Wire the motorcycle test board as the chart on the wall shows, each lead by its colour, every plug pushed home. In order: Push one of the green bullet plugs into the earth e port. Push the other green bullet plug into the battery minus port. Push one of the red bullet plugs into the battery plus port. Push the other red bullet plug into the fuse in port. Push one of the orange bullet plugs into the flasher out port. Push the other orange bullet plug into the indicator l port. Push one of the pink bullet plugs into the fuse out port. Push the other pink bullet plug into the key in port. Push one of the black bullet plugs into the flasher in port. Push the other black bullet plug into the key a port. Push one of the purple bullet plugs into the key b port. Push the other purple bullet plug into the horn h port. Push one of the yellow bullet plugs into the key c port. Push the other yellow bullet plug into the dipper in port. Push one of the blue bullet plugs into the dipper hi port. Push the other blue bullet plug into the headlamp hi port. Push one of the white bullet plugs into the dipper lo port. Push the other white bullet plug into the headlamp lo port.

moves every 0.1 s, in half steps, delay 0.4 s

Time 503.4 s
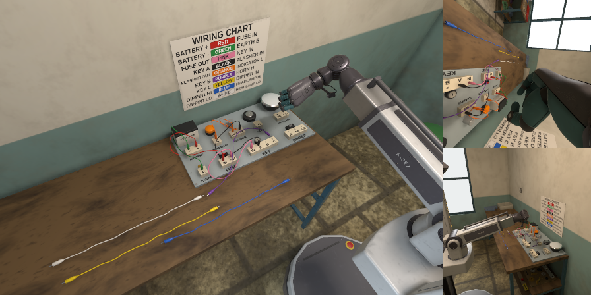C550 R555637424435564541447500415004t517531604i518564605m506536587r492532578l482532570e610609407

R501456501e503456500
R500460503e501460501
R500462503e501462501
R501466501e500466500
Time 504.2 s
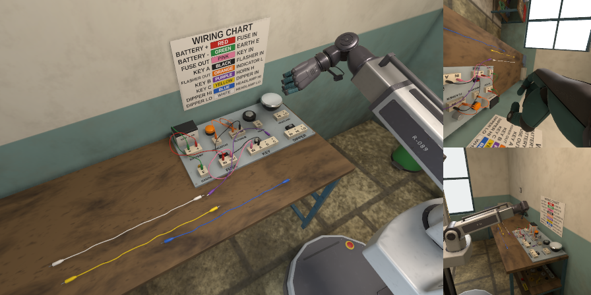C550 R555619424435564540447500415004t517531604i518564605m506536587r492532578l482532570e610591407

R501482501
hold
hold
hold
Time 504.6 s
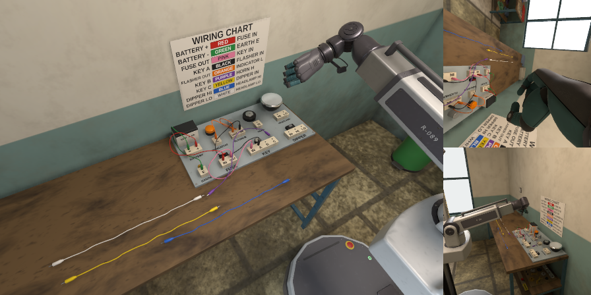C550 R555612424435564540447500415004t517531604i518564605m506536587r492532578l482532570e610583407

hold
R497498517499514499500
R494502531497528497500
R492516542493536493500
R489536548490538490500
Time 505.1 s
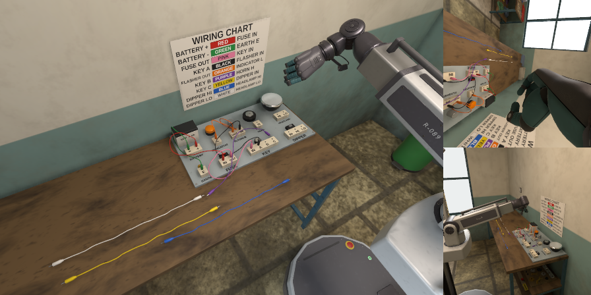C550 R555610424435564541447500415004t517531604i518564605m506536587r492532578l482532570e611581407

R489566548487532487500
R490592544484524484500
R492606540482514484500
R493608533480508483500
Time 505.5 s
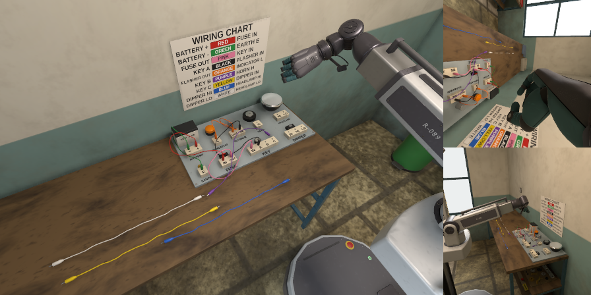C550 R555612430444567549434500425004t517531604i518564605m506536587r492532578l482532570e609582406

R494608528476506482500
R494610525473506479500
R494610525470506476500
R496608524467504476500
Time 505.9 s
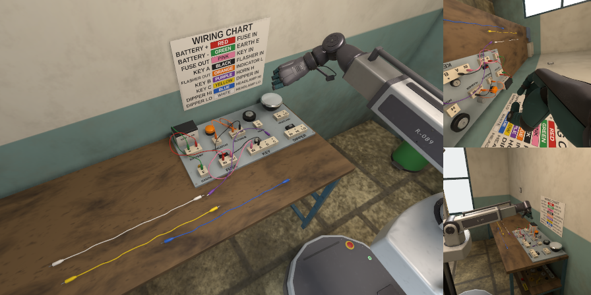C550 R553630439461578549421499438004t517531604i518564605m506536587r492532578l482532570e603593412

R496608524466504477500
R494610525465504476500
R494606528467504476500
R494596531469504477500
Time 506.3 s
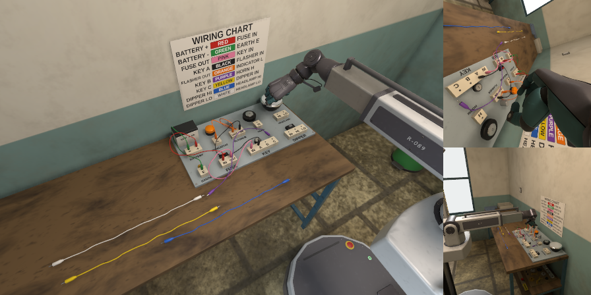C550 R552655444476591534419500442004t517531604i518564605m506536587r492532578l482532570e596608424

R494576528475502483500
R496556524483502489500
R497532514490502493500
R499514507
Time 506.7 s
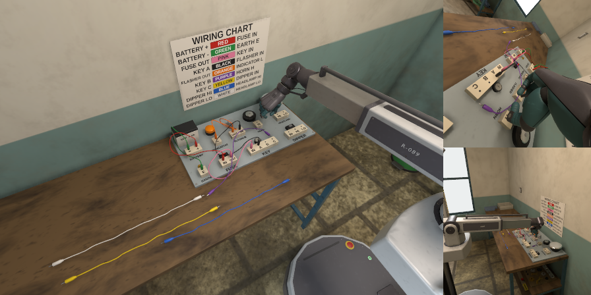C550 R551679448493599509417500444004t517531604i518564605m506536587r492532578l482532570e587626441

R500502503499500499500
hold
hold
R501500501
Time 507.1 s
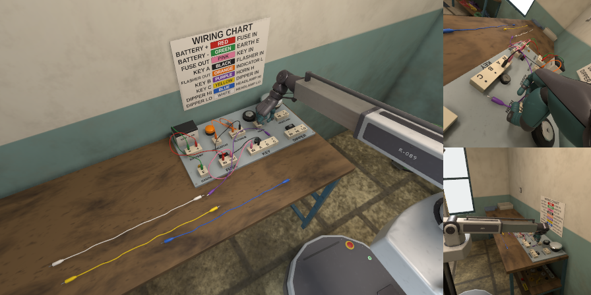C550 R550692453503600495416500446004t517531604i518564605m506536587r492532578l482532570e581638452

R503504500500498500500
R511522486501494499500
R518542473504492496500
R517556475504492496500
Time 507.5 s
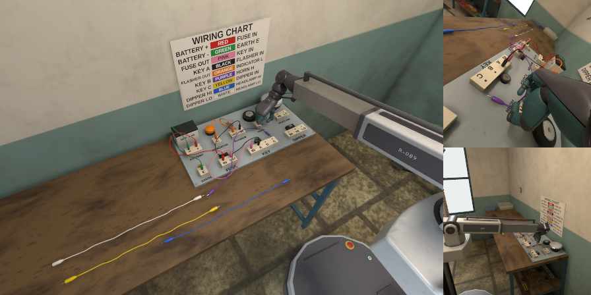C550 R550692453504600494416500446004t517531604i518564605m506536587r492532578l482532570e581638452

R510558487
R504546496
R501528501
R501512501
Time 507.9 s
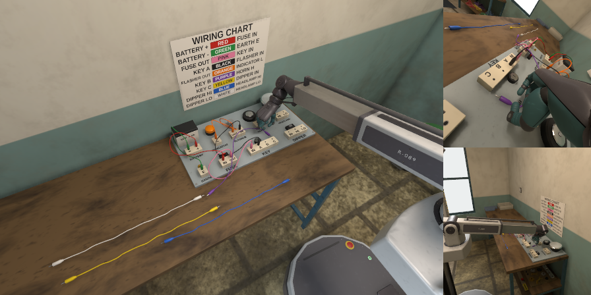C550 R553698449506600496418503442004t517531604i518564605m506536587r492532578l482532570e581642450

hold
Rt500504500i500498501
Rt500505500i500497501
Ri500497501
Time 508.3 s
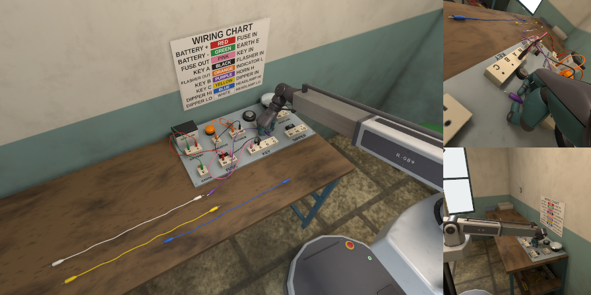C550 R553706448506600497419503441003t517531604i518563604m506536587r492532578l482532570e582650448

Rt500503500i500497500
Rt500502500i500496500
Rt500498500i500500501
Rt500501499i500498500m500499498r500499497l501500498
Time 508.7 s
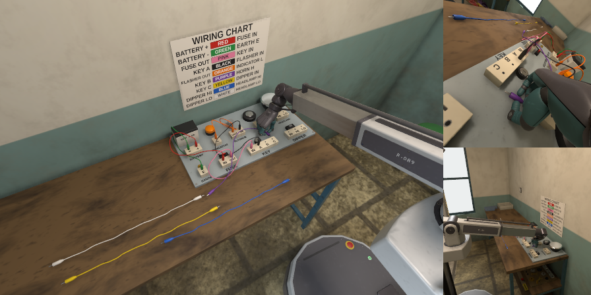C550 R553706448506600497419503441000t517534604i519560603m506536586r492532578l482532570e582650448

R501506501t501503498i501498499m500498496r500499496l502499496
Ri500498499m500498496r500499496
Rt500504499i500496499m500498496r500499496l502499496
Ri500496499m500498496r500499496l501499496
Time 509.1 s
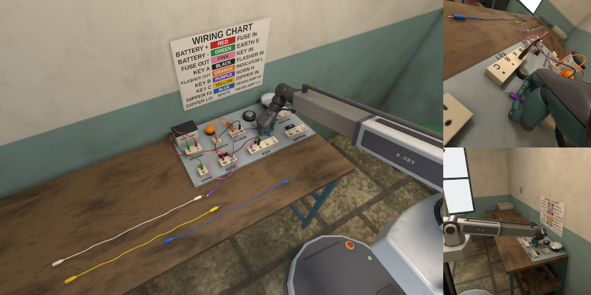C550 R553706448506600497419503441000t517535603i519558603m506536586r492532578l482532570e582650448

Rm500499496r500499496l501499496
Rm500499496r500499496l501499496
R501502501m500499496r500499496l501500496
R503498503500502500500m500499496r500499496
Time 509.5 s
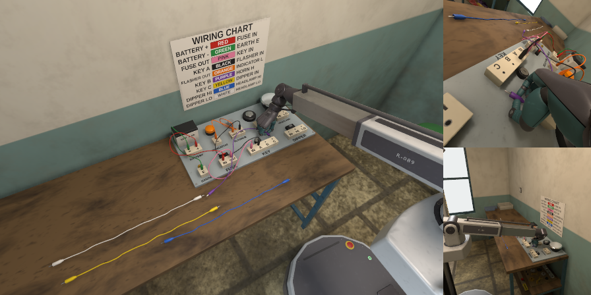C550 R553706448506600497419503441000t518537603i519558602m506534582r492530574l483531565e582650448

R508496506499512499500m500499496r500499496
R517494508496528496500m500499496r500499496l500501498
R524496513493540493500
R525498514489546492500i501495498m500500497r500500497
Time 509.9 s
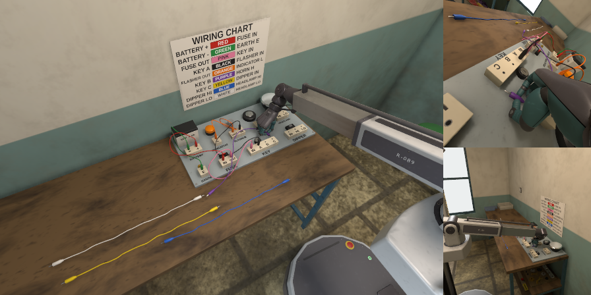C550 R553706448506600497419503441000t518537603i519558603m507533577r492529569l484530560e582650448

R525500514484548490500
R527502513480546492500
R524504510477542492500m500501498r499501497
R517506508477534494500
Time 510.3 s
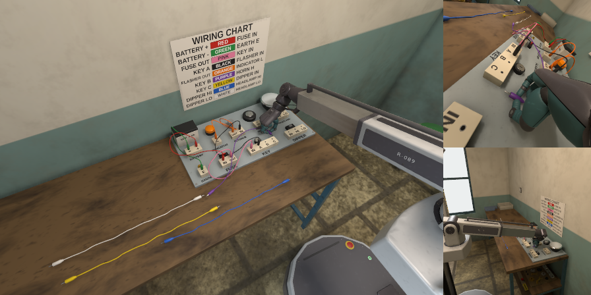C550 R557706450509599491408505461000t517537604i519558603m507531573r492528566l483531557e586649447

R511506506482522496500t500502499i500498499m500500499r500500499
Rt500500501i500500501m500499501r500500501
Rt500499500i500501500
Ri500501501
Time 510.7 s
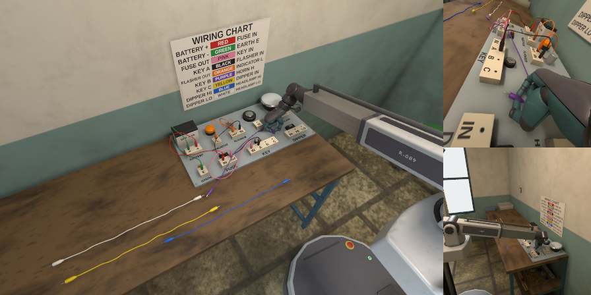C550 R562706451509596473401507492000t517537604i519558604m507532570r492529564l483531557e594651449

Rt500498500i500501501
Rt500498500i499502501
Rt500494500i499506502m500500501l500500501
Rt500494500i498507502m500502508r500500505l499501504
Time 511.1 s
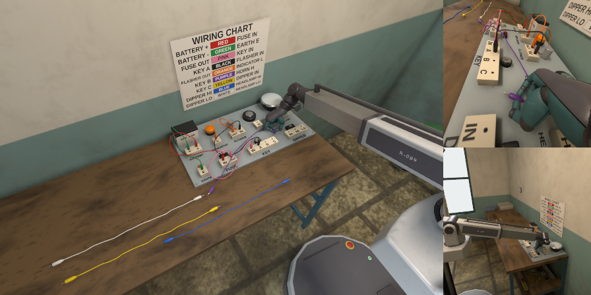C550 R563706452508594466400508498000t517536604i519559603m507532571r492529565l483531557e596652451

Ri498508503m500502507r500499506l499500508
Rt500500501i498508503m500504512r499502508l500499508
Rt500502500i498508503r499502507l500501508
R503508500i498508504m499502507r500501503l500500505
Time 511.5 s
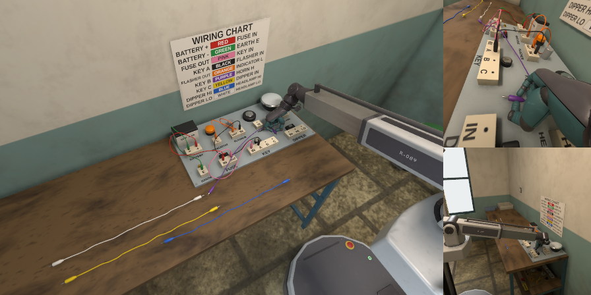C550 R563706451508594466400508498000t517532604i519560603m507532571r492529566l483531557e596652451

R504512501i498508504m499501503r500501503l500501502
R503514500m500501502l500501502
R501516501t500503500i499500502l500501503
Rt500505500i500498502
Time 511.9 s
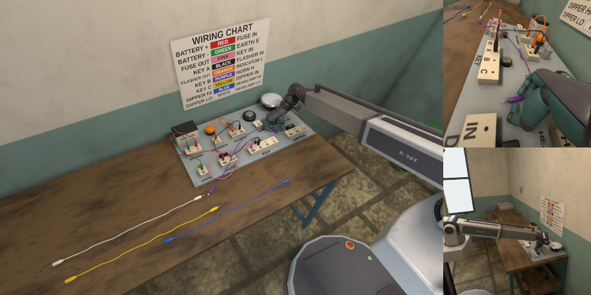C550 R563706452508594466400508498003t517530604i518563603m507535584r492530575l482531567e596652451

hold
Ri500498502
Ri499502503
Rt499500500i500501502
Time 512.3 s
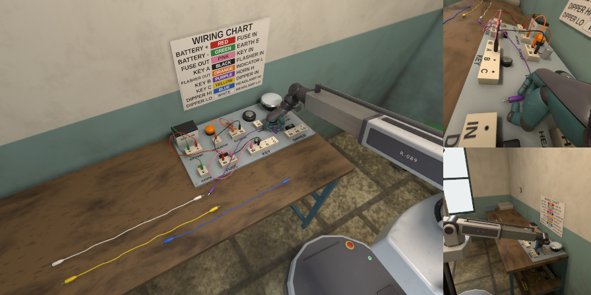C550 R563706452508594466400508498003t517531604i518563602m506536586r492531578l482532569e596652451

Rt500502499i500499501m500498496r500499496l501500497
Ri500498501l502499496
Rt500504499i500497500m500498496r500499496
Rm500498496r500499496l502499496
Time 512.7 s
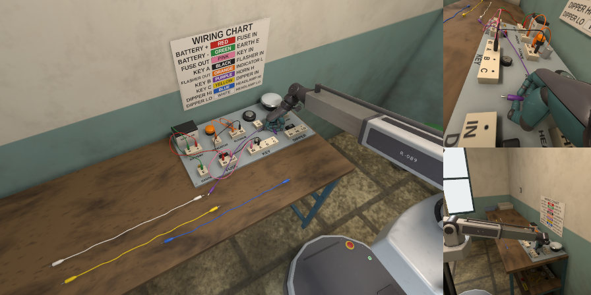C550 R564706452508594466400508498000t518534603i519560602m507536586r492531578l482532570e596653451

Rt499504500i500497501m500498496r500499496l501499496
Rm500499496r500499496l501499496
Rm500499496r500499496l501499496
R501512499t500506497i501494498m500499496r500499496l501500497
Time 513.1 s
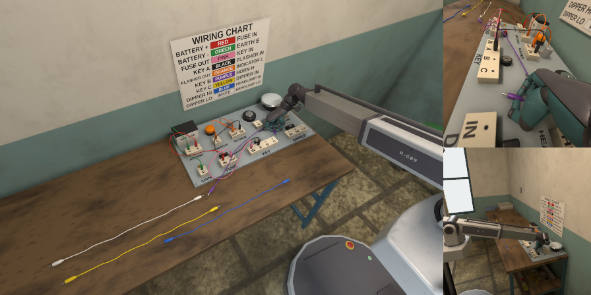C550 R564707452508594466400508498000t519536602i519558601m507534582r492530575l483531566e596653451

R501510499t500509496i502492497m500499496r500499496
R501506499m500499496r500499496l500501499
R501504499t500509496i501492497m500500497r500500496l500501499
Rm500500497l500501499
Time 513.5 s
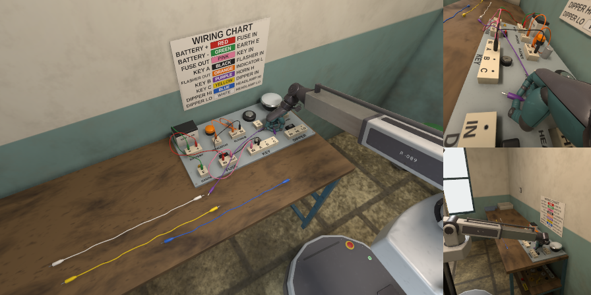C550 R564707452508594466400508498000t519537603i519558602m507533578r492529571l484530562e596653451

R500504500
R500502500m500501498r500500497l500500499
R500498500
R500486500503498500500
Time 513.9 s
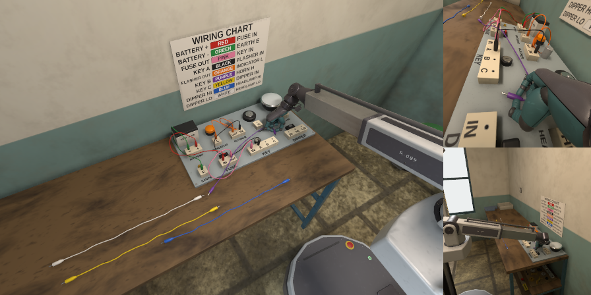C550 R564706452508594466400508498000t519537603i520558602m507532573r492528566l483530558e596652451

R500472500504498501500
R500448500513496501500t500504497i500497499m500500499r499501498
R499422499524490501500t500503497i500498499
R497400494535486504500
